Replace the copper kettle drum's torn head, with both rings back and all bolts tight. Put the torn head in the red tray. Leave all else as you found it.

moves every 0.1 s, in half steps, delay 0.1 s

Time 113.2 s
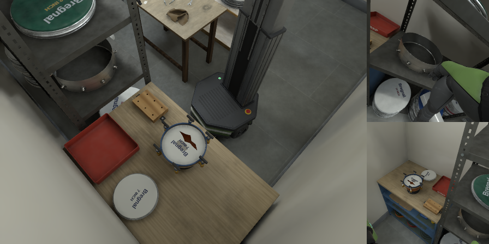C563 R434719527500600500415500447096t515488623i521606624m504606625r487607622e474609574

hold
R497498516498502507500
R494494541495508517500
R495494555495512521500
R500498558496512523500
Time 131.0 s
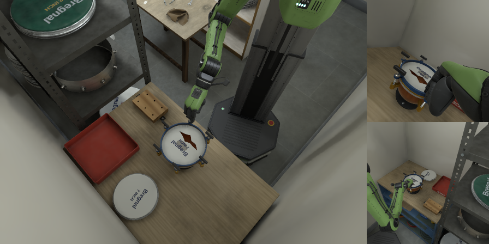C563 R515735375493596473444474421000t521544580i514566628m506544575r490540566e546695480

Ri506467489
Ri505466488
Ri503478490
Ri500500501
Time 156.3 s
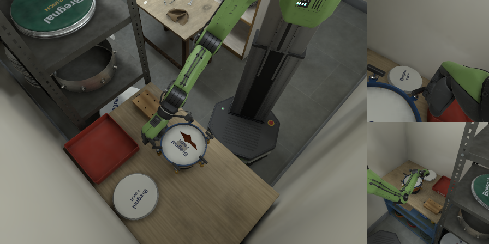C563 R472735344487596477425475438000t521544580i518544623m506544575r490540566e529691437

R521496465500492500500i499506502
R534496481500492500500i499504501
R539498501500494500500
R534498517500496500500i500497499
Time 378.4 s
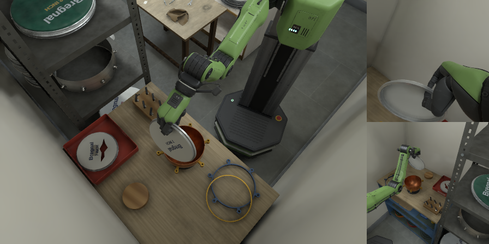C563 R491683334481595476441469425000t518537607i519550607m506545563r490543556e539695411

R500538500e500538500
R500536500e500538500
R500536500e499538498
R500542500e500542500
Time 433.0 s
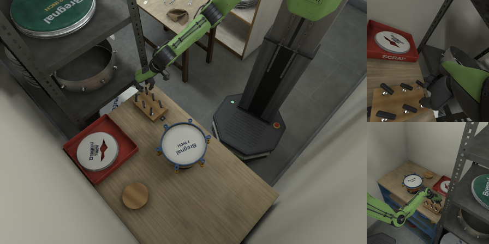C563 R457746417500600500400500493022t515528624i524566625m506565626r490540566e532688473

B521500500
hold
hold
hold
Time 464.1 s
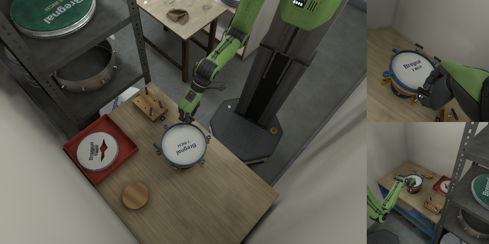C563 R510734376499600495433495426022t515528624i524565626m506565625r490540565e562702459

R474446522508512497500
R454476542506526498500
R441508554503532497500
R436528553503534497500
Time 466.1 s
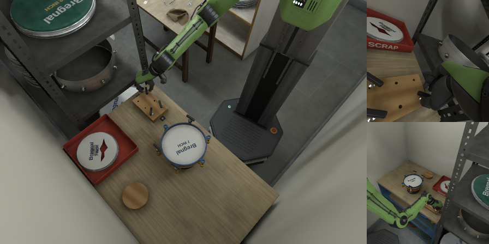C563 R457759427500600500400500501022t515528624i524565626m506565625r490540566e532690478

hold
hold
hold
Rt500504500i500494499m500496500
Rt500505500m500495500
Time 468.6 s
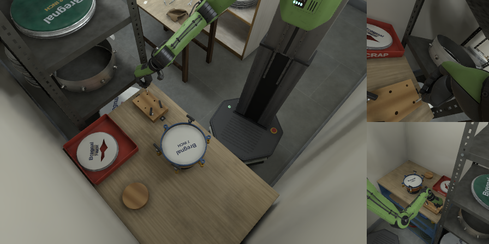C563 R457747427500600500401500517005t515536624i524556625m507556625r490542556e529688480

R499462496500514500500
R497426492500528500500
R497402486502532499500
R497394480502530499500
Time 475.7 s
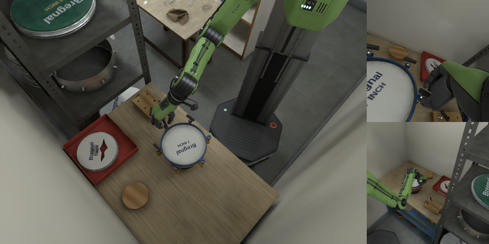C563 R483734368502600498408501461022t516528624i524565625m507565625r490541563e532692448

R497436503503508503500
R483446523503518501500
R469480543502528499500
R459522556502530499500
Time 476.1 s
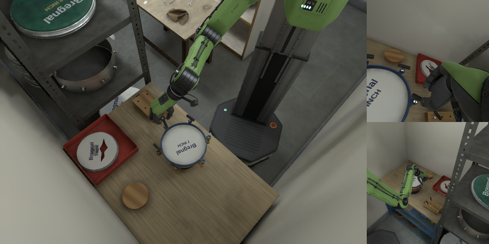C563 R482726369500600499406500465023t515528624i524565625m506566626r490540566e529690448

R453552558502528499500
R455568557500522500500
R457572556500516500500
R460574559500514500500
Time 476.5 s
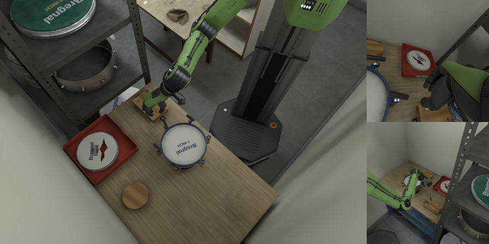C563 R473734382501600500401501487023t515528624i524565625m506566626r490540566e526688454

R463572561500512500500
R469568556
R478564544500498500500
R489560528500490500500
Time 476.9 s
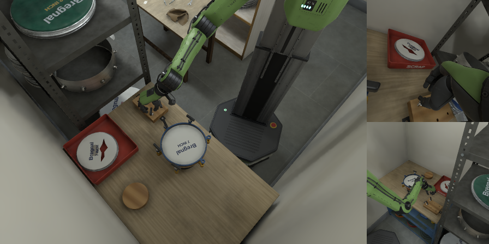C563 R465750394500600500400500495023t515528624i524565625m506566626r490540566e525688459

R497552510498484501500
R501528502498486501500
R500508500
hold
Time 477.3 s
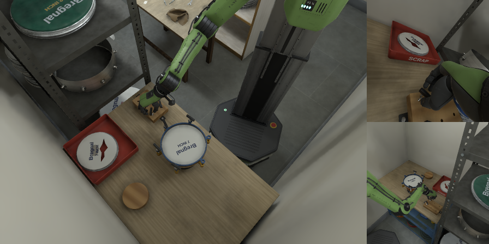C563 R464760397500600500401500486023t515528624i524565625m506566626r490540566e527689460

R500498500500500500500
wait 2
Rt500506500i500496500m500494500
hold
Rt500505500i500495500m500494499
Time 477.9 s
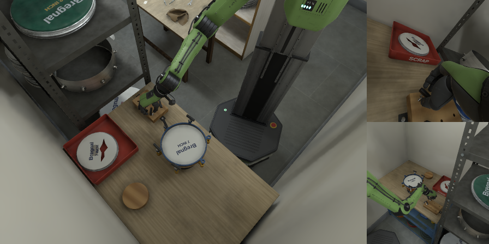C563 R464760397500600500401500486022t515528624i524565625m506565626r490540566e527689461

Rt500505500i500495500m500494499
R500500500t500505500i500495500m500495500
Rt500500499i500495500m500495500
Rt500502499i500499500m501500500
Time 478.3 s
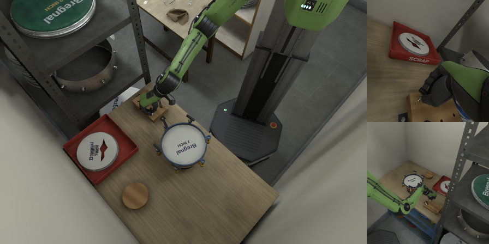C563 R464760397500600500401500486008t515534625i524559626m506556625r490540566e527689461

Rt501511496i499496498m500497497r500500499
Rt502521493i498493497m499494496r500500497
Rt503525491i498490496m499490495
R500492500500502500500t503523491r500500497
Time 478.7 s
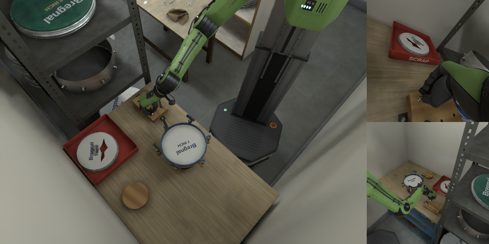C563 R464760397500600500401500486006t515536624i523557625m506556625r490540564e527689461

R498482501500508500500r500500497
R500470500500512500500m499489495
R504464499500514500500r500500497
R506458500500516500500
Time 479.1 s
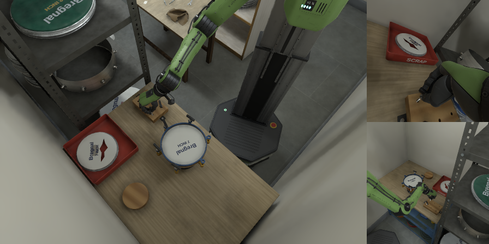C563 R464757397500600500400500491005t515537624i524557625m506556625r490540560e526688461

R504454501500520500500r500501497
R503464501500518500500
R500482500502510499500
Rt502521492r500501499
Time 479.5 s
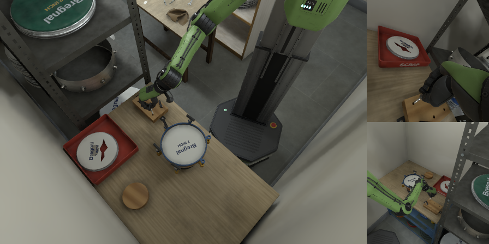C563 R464748397500600499400500504005t515537624i524557625m506556625r490541557e524687462

hold
hold
R501472497500514500500r500501499
R505442492500524500500
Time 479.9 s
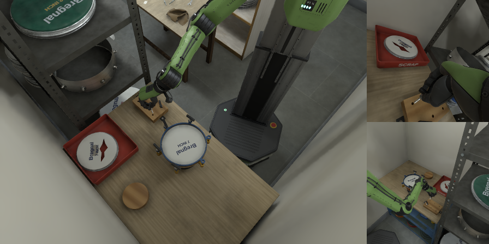C563 R464747397500600500400500505005t515537624i524557625m506556625r490542556e524687461

R517426470500512500500
R533428452499494498500
R543426442499482498500
R547426442502476499500
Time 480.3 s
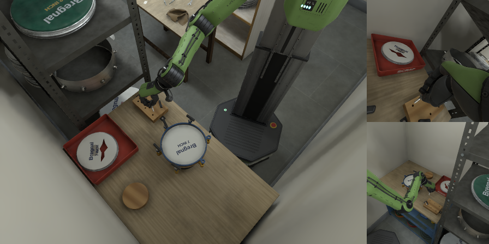C563 R467736393500600500401500514005t515537624i524557625m506556625r490543555e523686458

R550430444502472499500
R552438445501470497500
R554456444501468497500
R551476443501466496500
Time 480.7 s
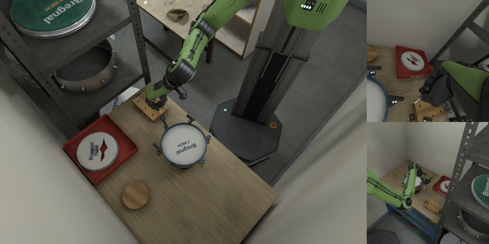C563 R478719380501600501400501493005t515537624i524557625m506556625r490543555e524687451

R551496441502464495500
R550504439502464493500
R548508440502466493500
R550508439501466496500
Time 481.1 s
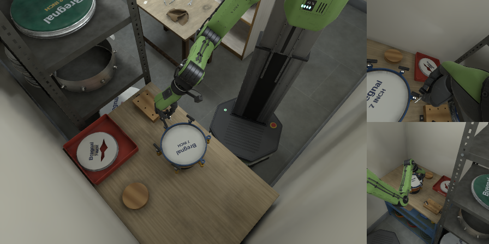C563 R489716368505600503406505467005t515537624i524557625m506556625r490543555e530690442

R550506439499466496500
R551504441499466498500
R552500438497464499500
R555498440498466501500
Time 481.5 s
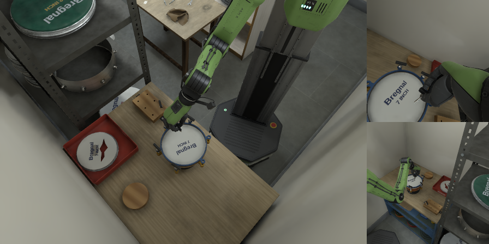C563 R499717355506600505417508445005t515537624i524557625m506556625r490543555e537693433

R555494440496466501500
R555492440494466502500
R556490439495466504500
R557490441495466504500
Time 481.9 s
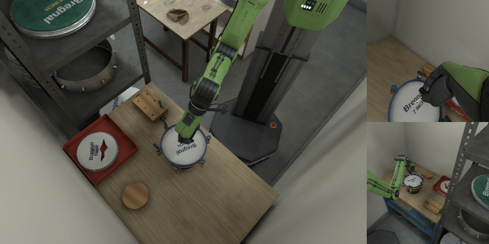C563 R510716342504600504434506425005t515537624i524557625m506556625r490543555e545693424

R554494444494468507500
R546506451490470508500
R529526470490480508500
R514542491490488508500
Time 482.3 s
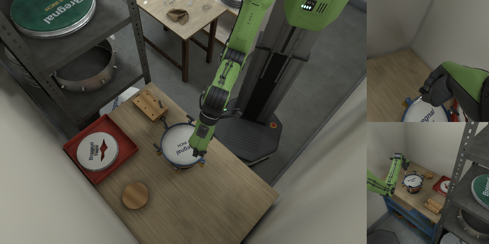C563 R521716330499600500454499411005t515537624i524557625m506556625r490543555e553693417

R503532501
R501512502
hold
hold
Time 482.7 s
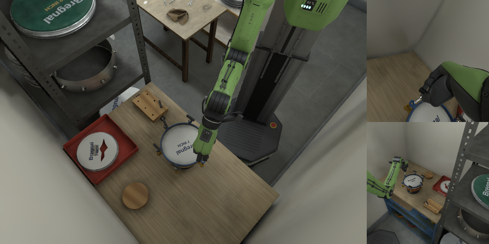C563 R522722329496600495459494409005t515537624i524557625m506556625r490543555e556695420

R502506499
R502514499
R502520499
R502518499
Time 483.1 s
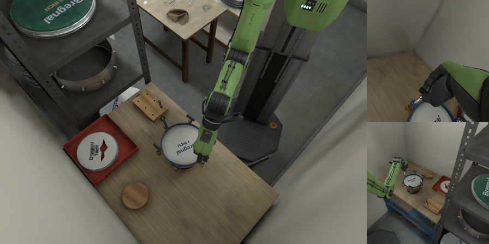C563 R522723329496600495459494409005t515537624i524557625m506556625r490543555e556695420

R500512500
R500504500
hold
hold
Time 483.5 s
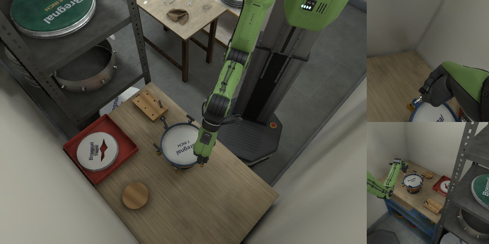C563 R522726328496600495459494409005t515537624i524557625m506556625r490543555e557695421

R500512500
R500526500i498490496m499489494
R500532500
R498530501
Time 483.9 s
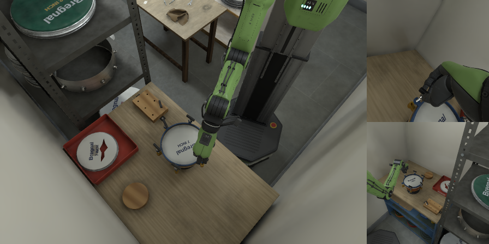C563 R522729328496600495459494409005t515537624i524557625m506555625r490543555e557696421

R500526500
R500518500498498501500
R500510500
R498504501500500500500
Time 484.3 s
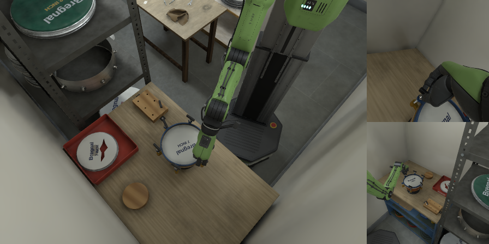C563 R522734329496600495459493409005t515536624i523556625m505555624r490543555e557696422

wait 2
Rt500511496i499495498m500495497
Rt500501500i500501500m500500501
Rt500499500i500502500m500501500
Rt500498500i500503500m500503500
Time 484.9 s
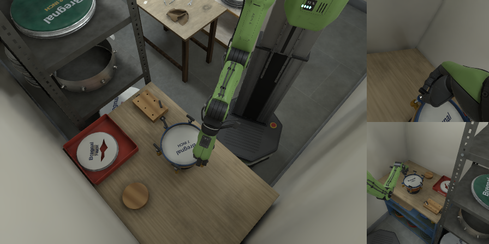C563 R522734328496600495459494409006t515535624i523557625m505555625r490543555e557696422

R500500500t500497499i500504500m500504499
Rt500494499i500506500m500507500r500499503
Rt500495500m500507501r500498506
Rr500497506
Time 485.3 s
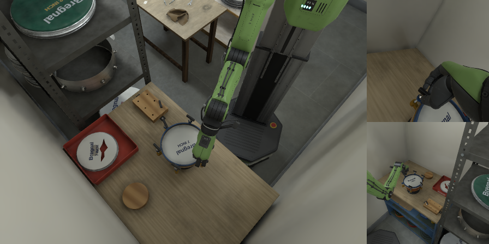C563 R522734329496600495459494409015t515531624i523562625m505560624r490543556e557696422

Rt500499500m501502500r500499506
Ri500501500m501501500r500500505
R498482501504502499500
R496446501508506493500
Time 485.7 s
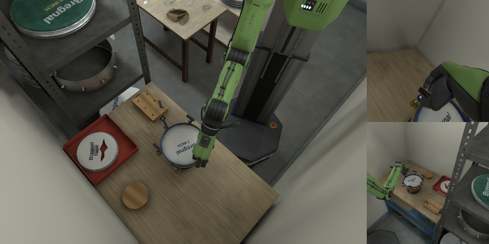C563 R522734329496600495459494409022t515528624i523565625m506565625r490540564e557696422

R483440517509516490500
R464470547508526493500
R450502572506532493500
R445512582507534495500
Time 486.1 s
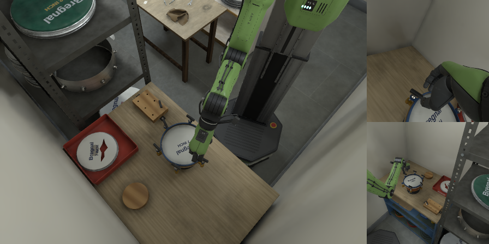C563 R519725333501600501449501414022t515528624i523565625m506565625r490541566e553695422

R447510581505534496500
R449508581504536499500
R451504582502536499500
R452500584503536501500
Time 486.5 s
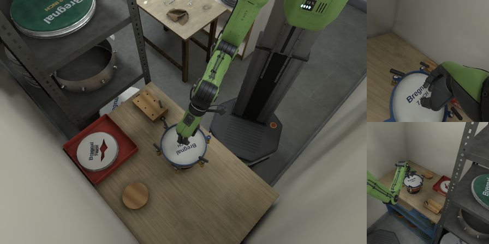C563 R508727351505600503429505430022t515528624i523565625m506565625r490541566e545696435

R454496585501536502500
R456492584499536504500
R459490581499534504500
R462492576499534504500
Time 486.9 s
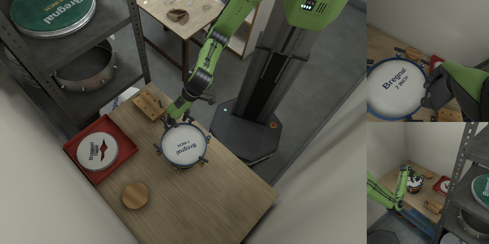C563 R498727369504600502413504451022t515528624i523565625m506565625r490541566e537695450

R464502571501536502500
R466516566500536500500
R467528561500536500500
R466536557502536499500
